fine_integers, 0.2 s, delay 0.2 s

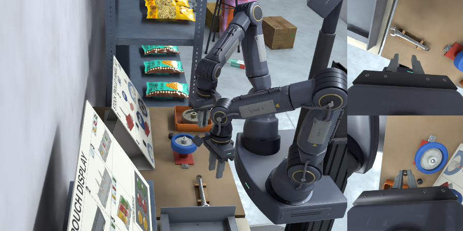R 318 -123 122, 0 0 -100, 96 28 0, 12. L 342 154 116, 0 1 -100, 26 -96 -1, 35. Camera 742 1247 1025, -19 -83 -52, -98 19 6
31778,-12286,12226,18830,25135,76,1187,34202,15431,11648,-31075,-4168,-8,3467

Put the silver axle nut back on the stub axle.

37866,-8772,12742,15179,27548,-41,0,34269,15424,11624,-31082,-4166,-8,3467
